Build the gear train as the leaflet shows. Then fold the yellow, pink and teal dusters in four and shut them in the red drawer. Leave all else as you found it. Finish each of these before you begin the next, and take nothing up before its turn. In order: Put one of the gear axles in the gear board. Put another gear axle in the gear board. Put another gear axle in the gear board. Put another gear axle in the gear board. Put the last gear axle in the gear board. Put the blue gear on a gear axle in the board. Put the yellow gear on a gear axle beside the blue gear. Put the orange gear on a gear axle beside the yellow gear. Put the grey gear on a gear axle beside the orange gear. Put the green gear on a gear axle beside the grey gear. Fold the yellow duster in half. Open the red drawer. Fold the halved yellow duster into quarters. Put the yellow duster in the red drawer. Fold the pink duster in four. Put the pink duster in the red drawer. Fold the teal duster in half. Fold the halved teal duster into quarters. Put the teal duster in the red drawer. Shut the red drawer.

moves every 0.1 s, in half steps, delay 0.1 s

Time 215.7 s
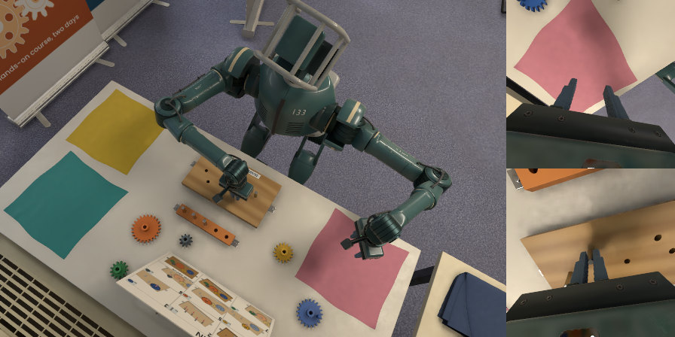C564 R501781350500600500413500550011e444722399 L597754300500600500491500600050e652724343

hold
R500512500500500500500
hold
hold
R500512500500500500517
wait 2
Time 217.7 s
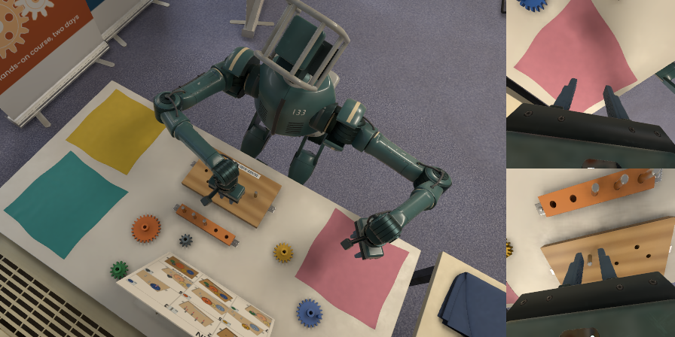C564 R492767341500600500413500550028e444716400 L597754300500600500491500600050e652724343

R430506446500500500500
R440510451
R453512458
R466518467
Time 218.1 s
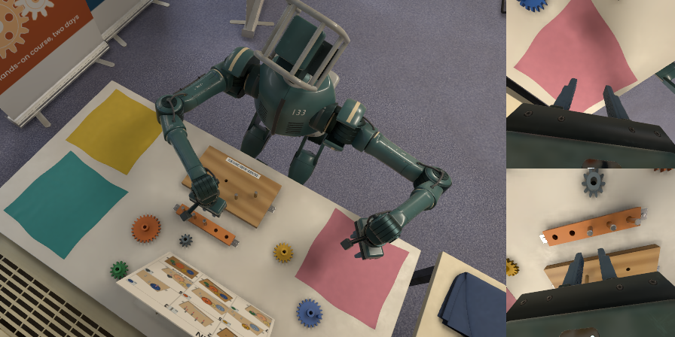C564 R478769330500600500413500550028e446718399 L597754300500600500491500600050e652724343

R482522477
R489526483
R495528490
R496530494
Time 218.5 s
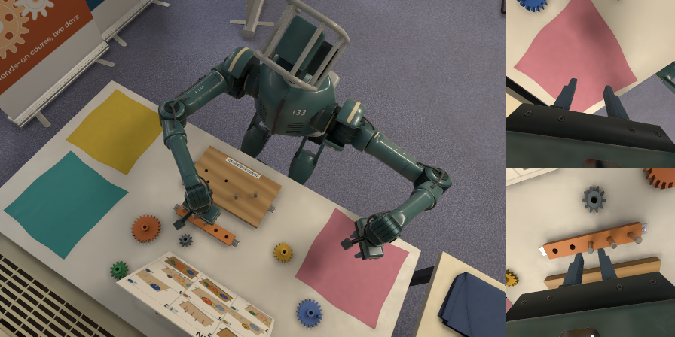C564 R474773325500600500413500550028e448721396 L597754300500600500491500600050e652724343

R500532498
R500530500
R500522500
R500514500
